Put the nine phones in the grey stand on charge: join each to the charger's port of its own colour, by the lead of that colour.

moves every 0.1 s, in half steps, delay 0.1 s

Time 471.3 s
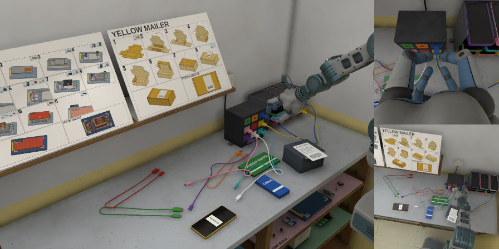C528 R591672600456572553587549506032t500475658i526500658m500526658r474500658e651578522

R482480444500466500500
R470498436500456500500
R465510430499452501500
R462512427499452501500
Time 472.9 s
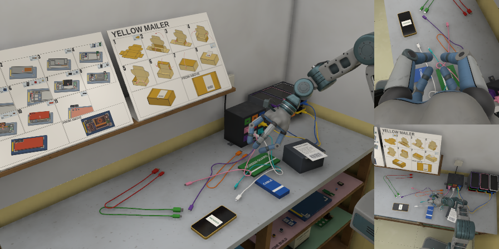C528 R561678540437572470515549586032t500475658i525500658m500526658r474500658e645583531

R463540426500452500500
R463550431500458500500
R469562444500466500500
R482560465500478500500
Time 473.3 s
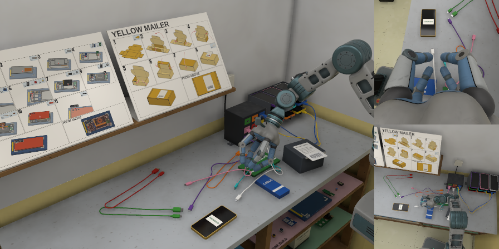C528 R554688524451572451486549586032t500475658i525500658m500526658r474500658e631592536

R490546480500488500500
R496528490500494500500
R499516496
hold
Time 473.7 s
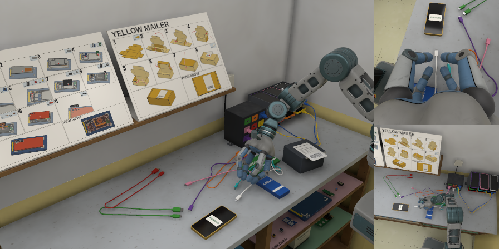C528 R552697520456572446478549584032t500475658i525500658m500526658r474500658e622599538

R500502500
hold
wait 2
R489512488504500496500t500506500i494500500m500494500r505500500
R482524476509500495500
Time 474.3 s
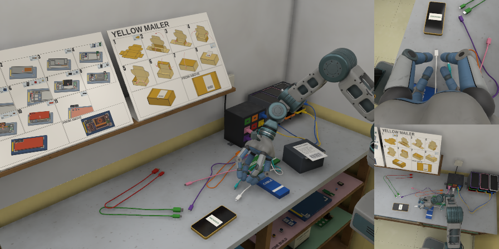C528 R552698520455572447478549584032t500475658i525500658m500526658r474500658e622600538

R484520479507500496500t500506500m500494500r505500500
Rt500504500i495500500m500495500r505500500
Rt500504498i494500497m500494497r506500497
R499502499t500513493i481500490m500481490r518500490
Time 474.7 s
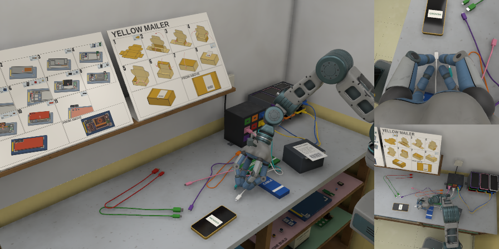C528 R549701516457575450480546586019t500481658i520500658m500520658r479500658e618600535

R490514485504500496500t500501500i499500500m500499500r502500500
R482528476507500493500t500497502
R483530478506500495500
R489524488r497500502
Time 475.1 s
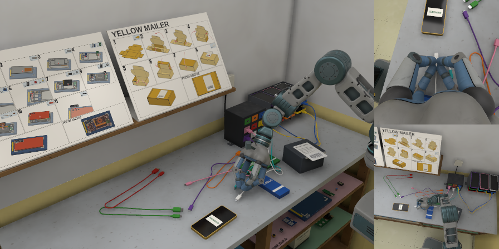C528 R547704514459578452481544588010t500485656i514500656m500514656r486500655e615600533

R493516493
R494510490
hold
hold
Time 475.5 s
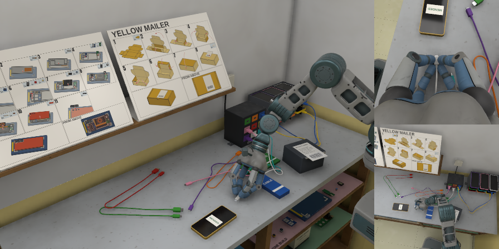C528 R545708512460578453481544588014t500483657i516500657m500516657r484500657e612602532

Rm500502501r498500501
hold
hold
Rt500491500i510500500m500486495r514500495
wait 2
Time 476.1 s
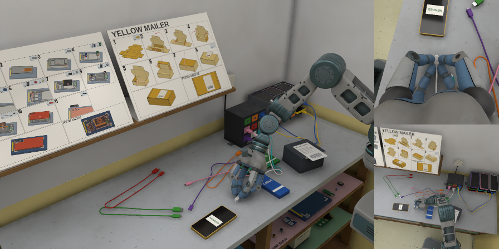C528 R545708511460578453481544588016t500479657i520500657m500513657r487500657e612602531

Rm499490496r510500496
Rm499490495
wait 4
Rm500481489r519500489
Rm500480488
hold
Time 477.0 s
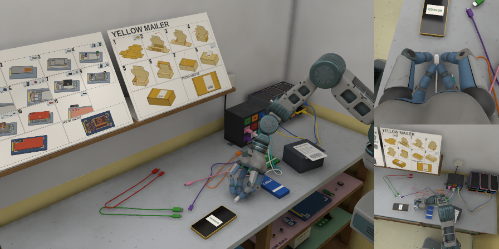C528 R545708511460578453481544588020t500474657i526500657m500513657r488500657e612602531

Rm500481489
hold
hold
hold
hold
hold
Rm500482489r518500489
Rm500481488
Rr519500489
Rm500481489
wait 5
R499496501
R500490500
R500486500
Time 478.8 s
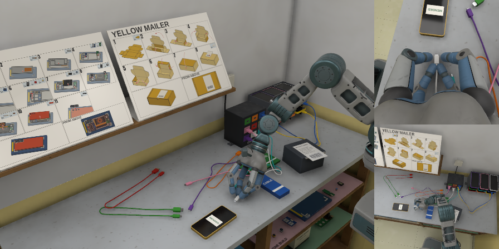C528 R545708511460578453481544588019t500474657i526500657m500512657r488500657e612602531

R500486500
R500490500
R500492500
hold
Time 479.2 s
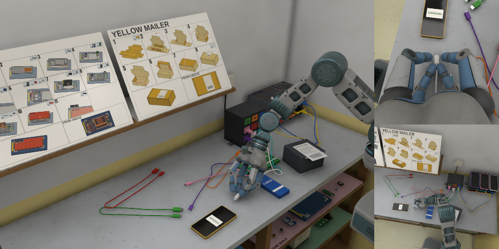C528 R545705511460578453481544588019t500474657i526500657m500512657r488500657e613600531

hold
hold
R503478503
R507456507500502500500
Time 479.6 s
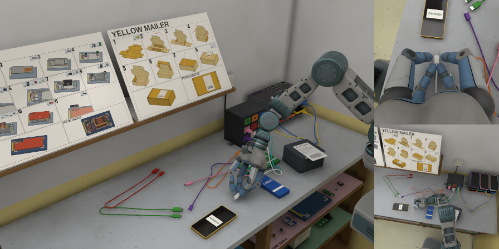C528 R545705511460578453481544588019t500474657i526500657m500512657r488500657e613600531

R516436518497506503500
R524426527494510505500
R532416539491514508500
R537410542490518509500
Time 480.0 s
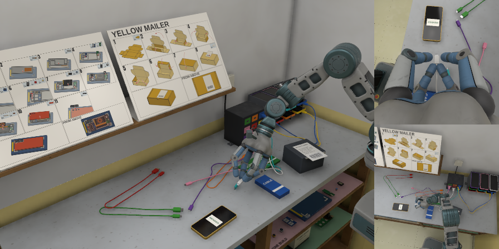C528 R550688517454575453486546588019t500474657i526500657m500512657r488500657e625591530

R538406546488520511500
R540406548488522511500
R542408551491524511500
R546412552492526509500
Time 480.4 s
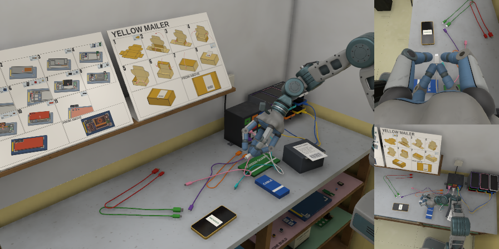C528 R557670526442569456495551586019t500474657i526500657m500512657r488500657e638585530

R548414554494528508500
R548416557494530508500e581478474
R549416555494532508500
R550416557497532508500
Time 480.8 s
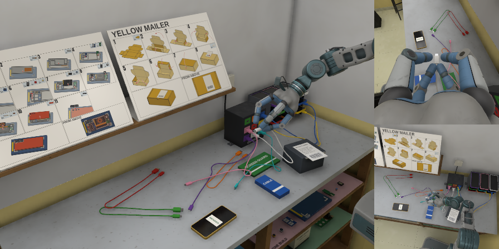C528 R567651538429563467510555583019t500474657i526500657m500512657r488500657e656579525

R549418555498532507500
R550422557498532507500
R555430559498534507500
R559440560498534507500
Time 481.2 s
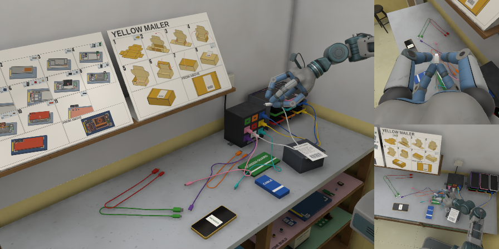C528 R578634551420558485527557577019t500474657i526500657m500512657r488500657e669576516

R563454562498534504500
R566468562500534503500
R571480562501536501500
R573490561500536500500
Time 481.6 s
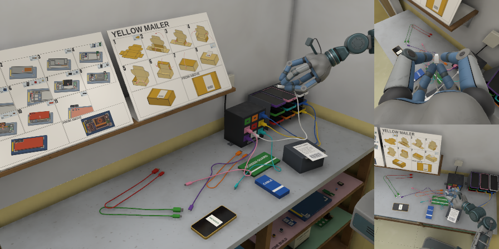C528 R591625564417556505544559568019t500474657i526500657m500512657r488500657e678575507

R573494561500536500500
R573496564500536500500
R575500564500536500500
R577504566500534500500
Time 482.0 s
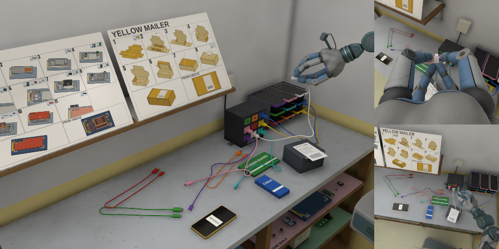C528 R607624578421555527560559554019t500474657i526500657m500512657r488500657e682575501

R578514567500532497500
R578526570499532496500
R575538570499528496500
R574548568498524494500
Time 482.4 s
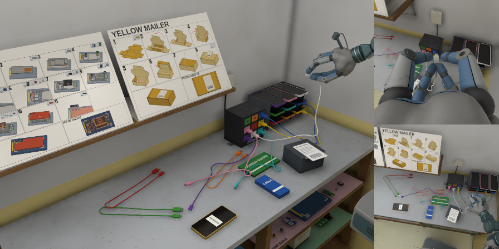C528 R624628594431557544572558537019t500474657i526500657m500512657r488500657e684575500

R570558567496520496500
R567562564496518496500
R567564564496518496500
R564562563498518494500
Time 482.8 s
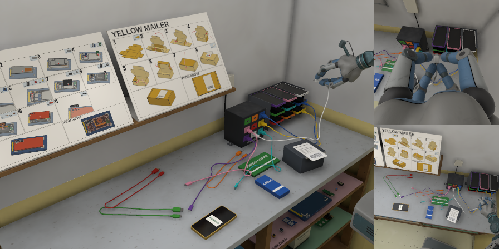C528 R640640608439560552578557525019t500474657i526500657m500512657r488500657e685575509

R557564567498516494500
R547564571496514496500
R532564576496512496500
R519562576497508497500
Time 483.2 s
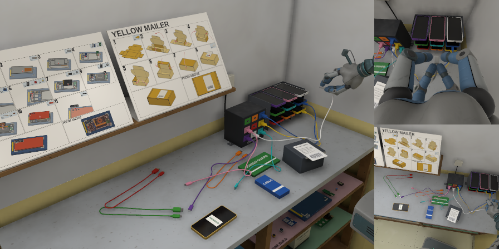C528 R651654623447564556582555514019t500474657i526500657m500512657r488500657e688578524

R507558577497506497500
R499556578
R492554579500504497500
R488552574499504499500
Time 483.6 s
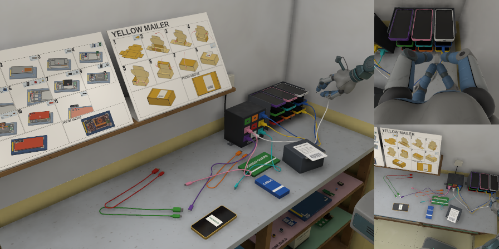C528 R653667639451566557584554511019t500474657i526500657m500512657r488500657e688586541

R487542557
R485534540501502499500
R486520523
R488510511
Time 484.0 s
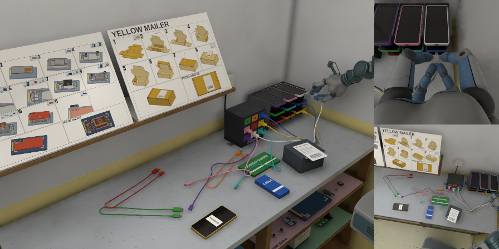C528 R651676651452567557584553509019t500474657i526500657m500512657r488500657e686595553

R496504504
hold
hold
hold
hold
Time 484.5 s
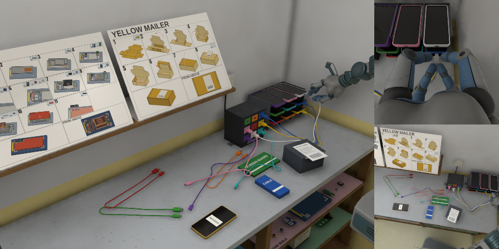C528 R650677652452567557585553509019t500474657i526500657m500512657r488500657e685596555

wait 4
R494500508504500504500
R488502516507498507500
R486504518507498507500
R488502516
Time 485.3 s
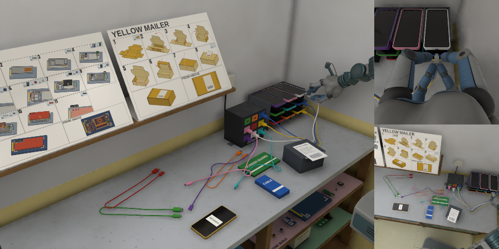C528 R648677654450563559583555511019t500474657i526500657m500512657r488500657e686598556

R491500511504500502500
R494500508
R496500504500500500500
R496498504
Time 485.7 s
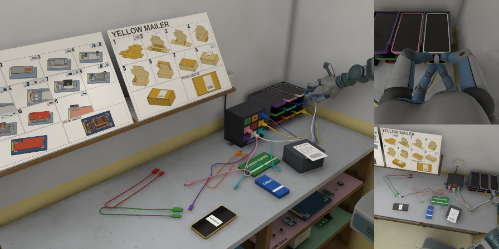C528 R647677656449561560582556512019t500474657i526500657m500512657r488500657e685600558

R497500503
hold
hold
hold
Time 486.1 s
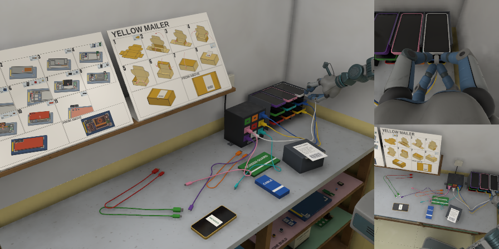C528 R646677656449562560582556512019t500474657i526500657m500512657r488500657e685600558

hold
R497500503
hold
R496500504
hold
R496500504
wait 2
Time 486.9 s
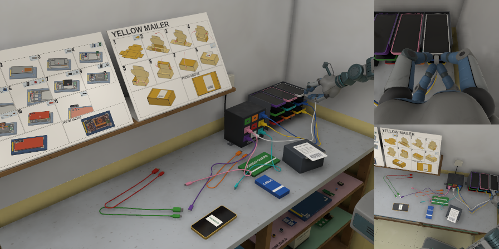C528 R646677657449562560582556512019t500474657i526500657m500512657r488500657e685600558

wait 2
R494500502
R493500504
R493500507
R493500507
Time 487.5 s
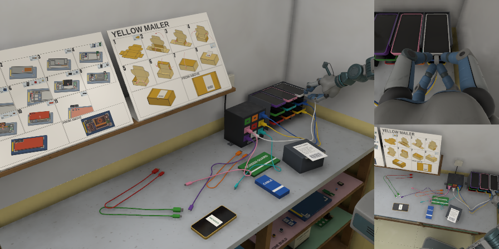C528 R646677657449562560582556512019t500474657i526500657m500512657r488500657e685600559

hold
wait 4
R490500506
R490500509
R488500511
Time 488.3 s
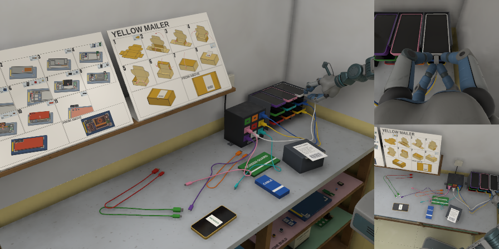C528 R646677657449562560582556512019t500474657i526500657m500512657r488500657e684601559

R490500509
R490498509
hold
hold
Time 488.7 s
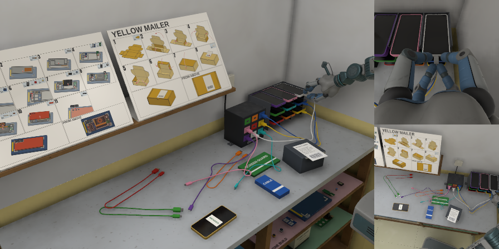C528 R646677658449562559582556511019t500474657i526500657m500512657r488500657e684601559

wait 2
R493500504t500501500i499500500m500516500r484500500
R494500502m500519500r481500500
R497502500m500520500r480500500
R503500495m500508501r491500501
R506498495m500499500r501500500
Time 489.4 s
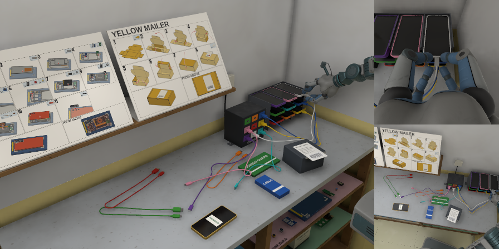C528 R644677658449562560582556512034t500475657i526500657m500527657r473500657e684601559

R506498498
R506500498m500496500r504500500
R506496495
R508490491496500496500
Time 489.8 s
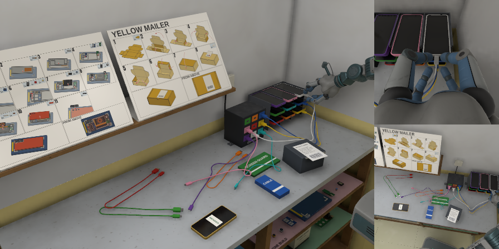C528 R646677657449562560582556512033t500475657i525500657m500527657r473500657e684601559

R509486486491500492500
R514480480485500489500
R518480476484500488500
R514486482489500491500
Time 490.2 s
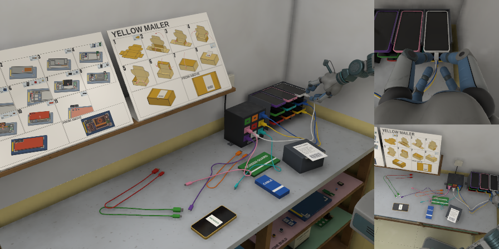C528 R648675654452568556585553509032t500475657i525500657m500526657r474500657e684597556

hold
hold
hold
R507478486t500505500i496500500m500496500r504500500
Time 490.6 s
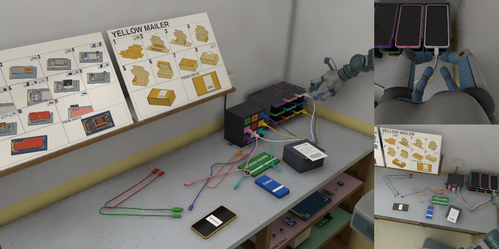C528 R650673652455572553587550506032t500475657i525500657m500526657r474500657e684595554

R512458465500502500500
R506466431500506500500t500505500i496500500m500496500r504500500e504446435
R493490399500510500500t500505500i495500500m500496500r504500500e494440415
R487506383500514500500t500505500m500496500r504500500e485442404
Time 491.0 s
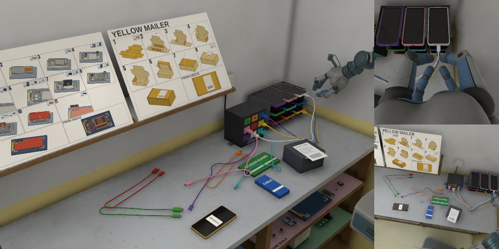C528 R651667644456572554587550505024t500479657i522500657m500522657r477500657e685589547

R485510380499516499500t500505500i495500500m500496500r504500500
R486510384499514499500t500505500i495500500m500496500r504500500
R485510393499512499500t500505500i495500500m500496500r504500500
R488508417499510499500t500505500i495500500m500496500r504500500
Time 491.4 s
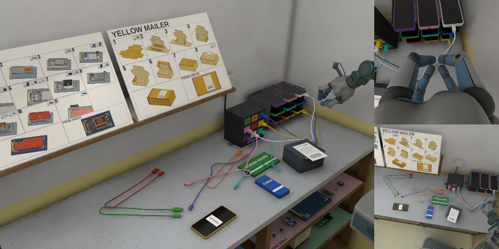C528 R649669620462572559587550496014t500485658i517500657m500518657r482500657e681578526

R492506446499508499500t500505500i495500500m500496500r504500500
R496504474t500505500i495500500m500496500r504500500
R499502493t500505500i495500500m500495500r505500500
Ri494500499m500495500r505500500
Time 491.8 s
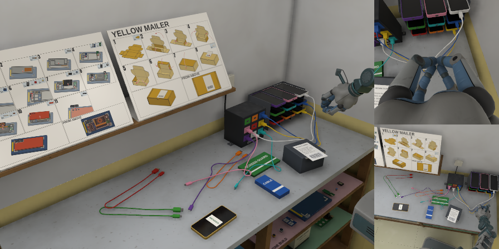C528 R647670607466572561587549491004t500490658i513500658m500514657r486500657e678576514

Ri493500499m500495500r506500500
Rt500504498m500494499r507500499
R501500501t500505497i494500497m500497498r504500498
R503500500t500507496i491500495m500493496r508500496
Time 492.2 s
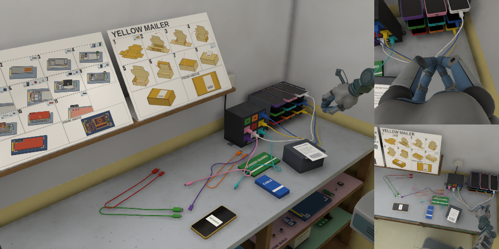C528 R647670607466572560587549491001t500491660i512500660m500511659r488500660e678576514

B500500502
Rr508500496
R501500501t500506497 B500500504
R504500502r507500496 B500500504
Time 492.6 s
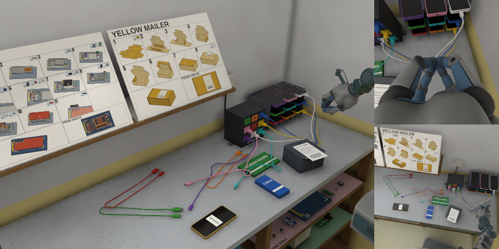C528 R647670607466572560587549491001t500491659i511500659m500511658r488500659e678576514

R504500502500502500500 B500500505
R507498502t500505497i492500496 B500500505
R508500501500502500500 B500500506
R511500504 B500500506
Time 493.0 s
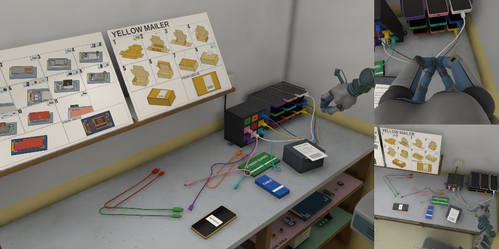C528 R646670606465572560587549491001t500491659i511500659m500511658r488500658e678576514

R511500504500502500500i493500496 B500500506
R513500502t500505497r506500497 B500500507
R515500502500504500500 B500500508
R515500502t500504497i493500496 B500500509
